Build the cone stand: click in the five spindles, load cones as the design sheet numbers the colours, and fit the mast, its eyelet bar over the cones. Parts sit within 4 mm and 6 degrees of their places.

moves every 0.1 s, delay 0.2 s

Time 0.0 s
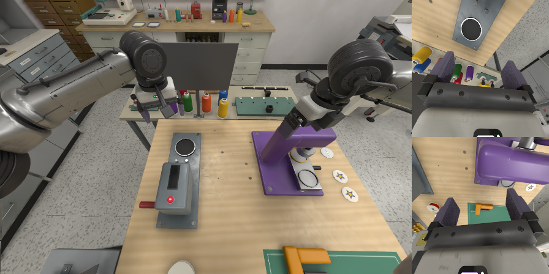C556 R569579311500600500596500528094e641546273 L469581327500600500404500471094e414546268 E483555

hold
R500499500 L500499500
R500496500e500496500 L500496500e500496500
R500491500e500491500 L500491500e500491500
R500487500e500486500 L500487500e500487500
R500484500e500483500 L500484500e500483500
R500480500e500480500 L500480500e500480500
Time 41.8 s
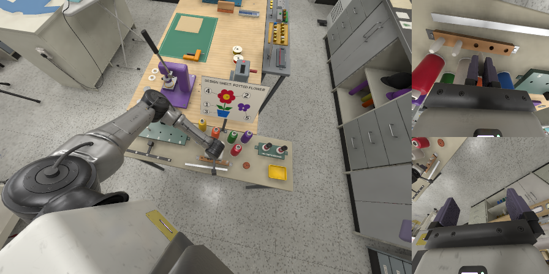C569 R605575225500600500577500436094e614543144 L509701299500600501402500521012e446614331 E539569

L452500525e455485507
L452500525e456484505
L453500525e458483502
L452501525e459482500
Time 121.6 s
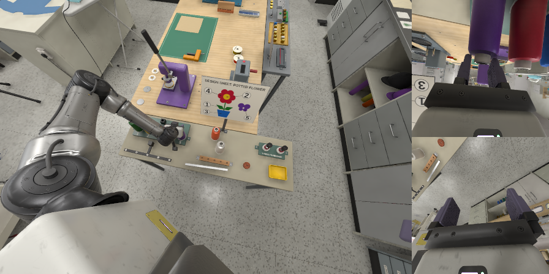C569 R605575225500600500577500436094e614543144 L462687341513575565402500520043e401596332 E539569

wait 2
L500488500500500500495
L501478498499501501500
L505482493496505505500
L511494486494508509495
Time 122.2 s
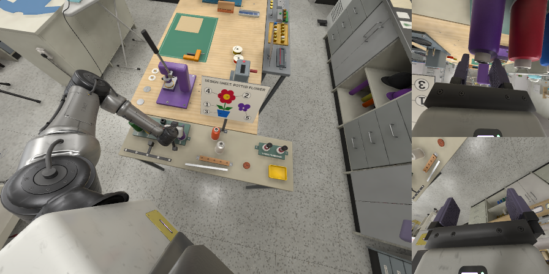C569 R605575225500600500577500436094e614543144 L462684341513575565402500520042e399593332 E539569

L515503482492510511500
L515509481491511512497e524502509
L515511482491511513500
L515510482491511513500
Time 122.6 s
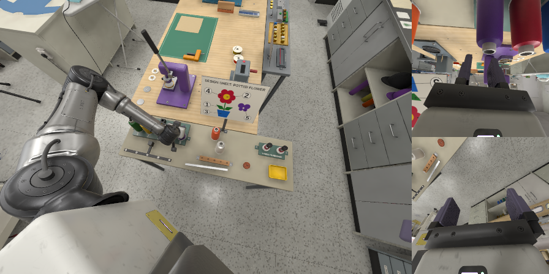C569 R605575225500600500577500436094e614542144 L467682334510583555406489533030e405593334 E539569

L514511481491511512500
L514510481491511512500
L515510481491511513500e533503507
L514510482491511513500e534503506
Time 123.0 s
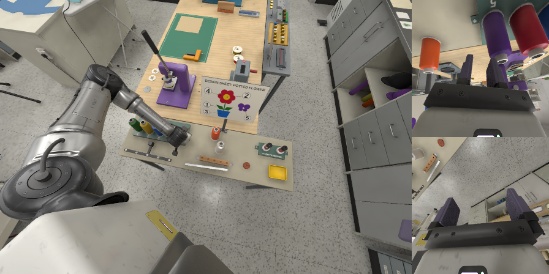C569 R605575225500600500577500436094e614543144 L473687326502590543416478550030e417595337 E539569

L514510482490512512500e533505503
L513510481490511512500e533505502
L514510481491511513500
L514509482491511513500
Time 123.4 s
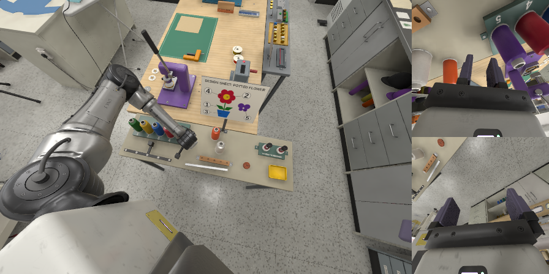C569 R605575225500600500577500436094e614543145 L479691318490595531431471567030e431597339 E539569

L514509482491511512500
L514509482491511512500
L514509481491511512500
L514509481491511512500
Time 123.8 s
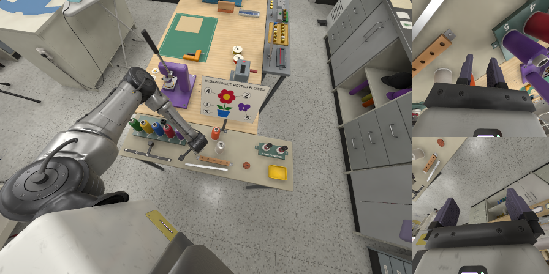C569 R605575225500600500577500436094e614543144 L485695310476595521449470581030e446600338 E539569

L513509482491511513500
L513509482491511513500
L514508482491511512500e534509486
L514508482491511512500
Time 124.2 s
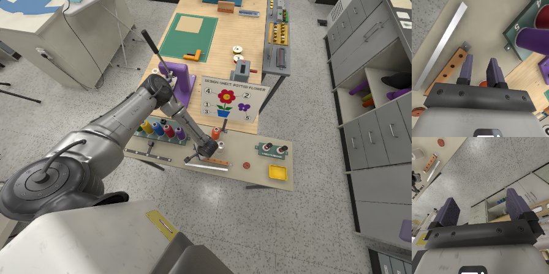C569 R605575225500600500577500436094e614542145 L491699302461591513469474591030e460605333 E539569

L514508483491512512500
L513509482491512512500
L513509483491511512500
L514508483491511513500
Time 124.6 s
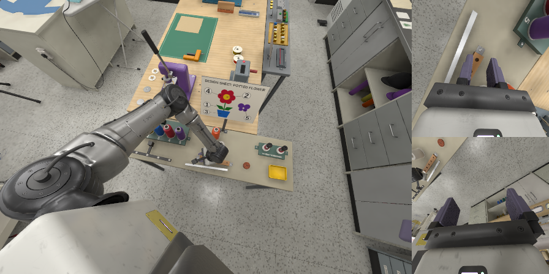C569 R605575225500600500577500436094e614543145 L497703295447584509490483598030e474610325 E539569

L513509483491511512500
L512510485492510511500
L508515490495507507500
L504518495498503504500
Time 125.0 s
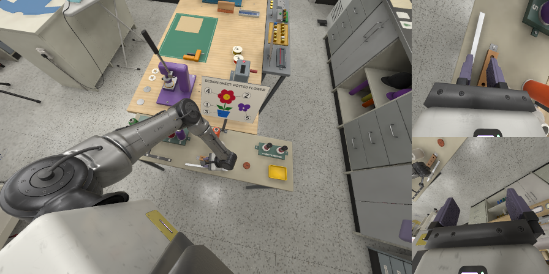C569 R605575225500600500577500436094e614543145 L502707287434574508508496600030e484617314 E539569

L501512498
L500504500500501500500
hold
hold
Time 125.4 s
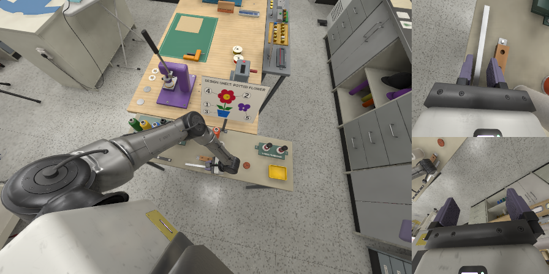C569 R605575225500600500577500436094e614543145 L504712285430570509513500599030e486621309 E539569

hold
hold
L501506500
L501511500
L501513499500501500500e498511490
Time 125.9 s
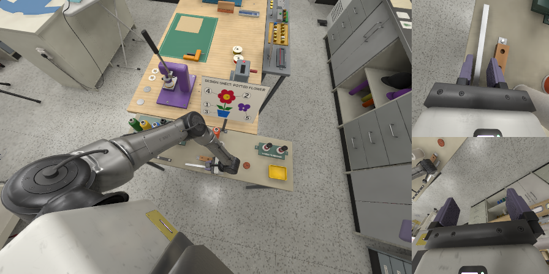C569 R605575225500600500577500436094e614543144 L504712285430571510514500599030e486622308 E539569

L501512500e496512491
L500511500e498509492
L500508500
L500505500
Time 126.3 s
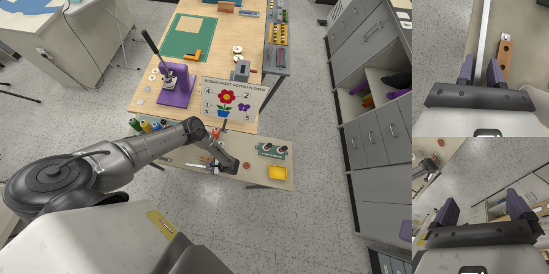C569 R605575225500600500577500436094e614543144 L504718285430571510514500599030e486626304 E539569

L500502500
hold
L500500500500500500470
hold
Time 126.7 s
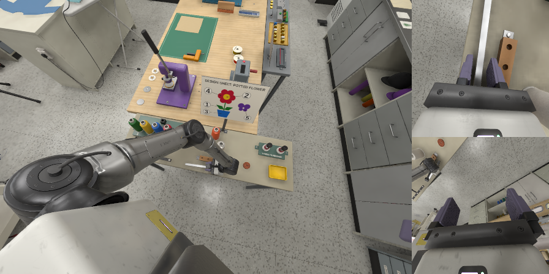C569 R605575225500600500577500436094e614543144 L504719285430571510515500599030e486627303 E539569

hold
hold
hold
hold
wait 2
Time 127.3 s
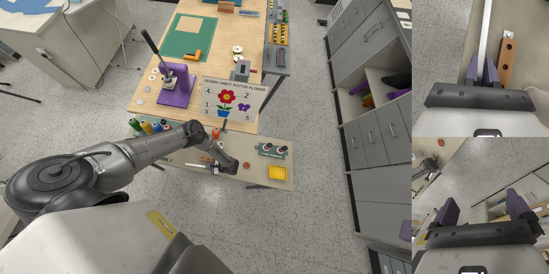C569 R605575225500600500577500436094e614543144 L504719285430571510515500599013e486627303 E539569

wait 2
L500491500
L499482501500500499500
L496473504502498498500
L490469506503496496500
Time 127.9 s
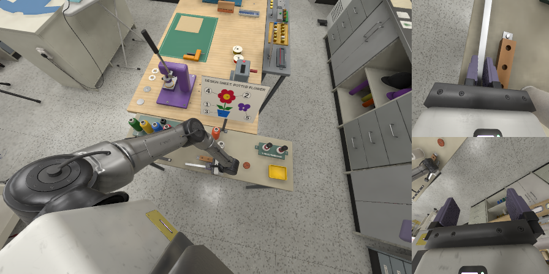C569 R605575225500600500577500436094e614543144 L504716285431571510515500599013e485625306 E539569

L482470511505493493500
L475475515508491490500
L472477516509490488500e465475535
L472477516508489488500e463475531
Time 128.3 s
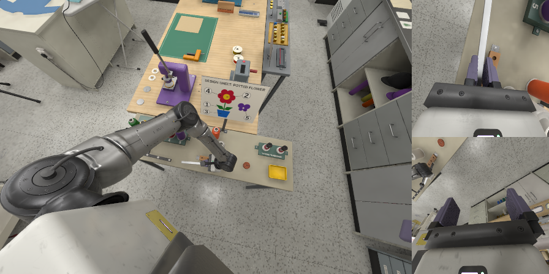C569 R605575225500600500577500436094e614543144 L497703290438578510505491599013e475615321 E539569

L473477517508489488500e461476527
L473477516509489488500
L473477515509490488500
L473477516508490488500
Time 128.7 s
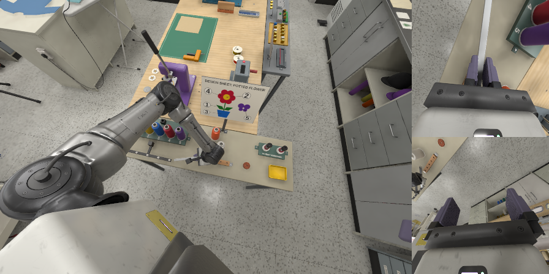C569 R605575225500600500577500436094e614543144 L485694297452587512486479597013e458605334 E539569

L472477517508490488500
L472477517509489489500
L473477518509489489500
L475477519509490488500
